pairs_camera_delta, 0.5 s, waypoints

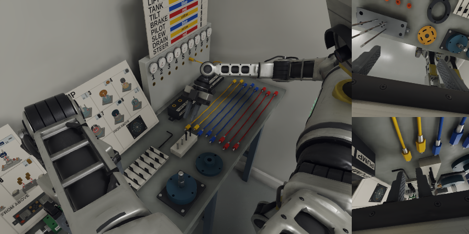R 55 0 1007, -35 92 16, 79 38 -47, 22. L -151 160 457, 4 74 67, 57 -57 60, 110. Base. Camera 735, -4 -74 -67

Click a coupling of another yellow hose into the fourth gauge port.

R: position x=+2 y=+31 z=+30 rotation rx=-0.3 ry=-0.2 rz=+0.3 | base forward=+0 left=+0 turn_left=+0.0
